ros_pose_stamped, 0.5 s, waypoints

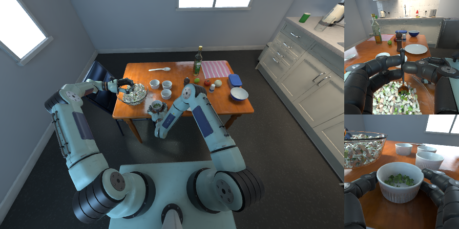R 677 91 782, 97 14 -21, 14 -99 0, 85, tips 0 -57 176, 15 51 178, -15 49 178. L 750 256 945, 20 -95 -22, -98 -21 3, 0, tips 0 13 158, 15 -8 160, -15 -8 160. Camera 42 -3 1575, 56 -3 -82, -5 -100 0
right_pose: {position: {x: 0.6766, y: 0.0914, z: 0.7816}, orientation: {x: -0.776, y: -0.056, z: -0.626, w: 0.044}}
right_gripper: {position: 0.0850}
right_thumb: {thumb_x: 0.0000, thumb_y: -0.0572, thumb_z: 0.1761}
right_index: {index_x: 0.0152, index_y: 0.0514, index_z: 0.1776}
right_middle: {middle_x: -0.0152, middle_y: 0.0492, middle_z: 0.1778}
left_pose: {position: {x: 0.7501, y: 0.2559, z: 0.9453}, orientation: {x: 0.613, y: -0.484, z: 0.479, w: 0.400}}
left_gripper: {position: 0.0000}
left_thumb: {thumb_x: 0.0000, thumb_y: 0.0131, thumb_z: 0.1585}
left_index: {index_x: 0.0152, index_y: -0.0082, index_z: 0.1599}
left_middle: {middle_x: -0.0152, middle_y: -0.0085, middle_z: 0.1602}

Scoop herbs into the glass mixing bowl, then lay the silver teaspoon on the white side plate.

right_pose: {position: {x: 0.6766, y: 0.0906, z: 0.7820}, orientation: {x: -0.777, y: -0.055, z: -0.626, w: 0.045}}
right_gripper: {position: 0.0706}
right_thumb: {thumb_x: 0.0000, thumb_y: -0.0471, thumb_z: 0.1756}
right_index: {index_x: 0.0152, index_y: 0.0443, index_z: 0.1771}
right_middle: {middle_x: -0.0152, middle_y: 0.0419, middle_z: 0.1772}
left_pose: {position: {x: 0.7395, y: 0.2658, z: 0.9561}, orientation: {x: 0.553, y: -0.435, z: 0.546, w: 0.455}}
left_thumb: {thumb_x: 0.0000, thumb_y: 0.0103, thumb_z: 0.1567}
left_index: {index_x: 0.0152, index_y: -0.0046, index_z: 0.1579}
left_middle: {middle_x: -0.0152, middle_y: -0.0068, middle_z: 0.1588}
